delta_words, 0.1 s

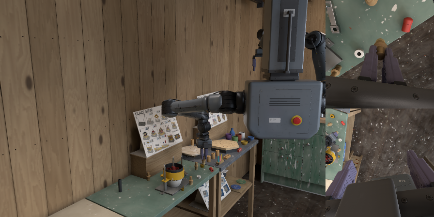R 621 81 1709, 0 100 0, 99 0 -15, 94. L 259 654 1718, 0 100 1, 99 0 11, 14. Base. Camera 774, 0 18 98, 100 2 0

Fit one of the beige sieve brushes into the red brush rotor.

R right 0 L left 26 up 38 near 20 tipnear 1 cw 6 close 14 B500500500
